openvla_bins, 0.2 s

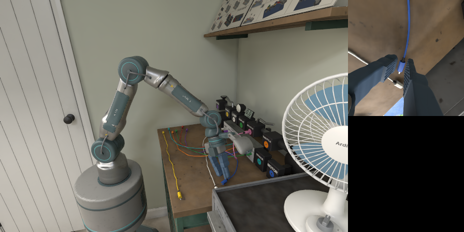R 222 252 805, 28 96 2, 55 -14 -82, 19. Base. Camera 568, -7 -93 -35

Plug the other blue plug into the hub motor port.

131 139 128 128 128 128 55 128 128 128
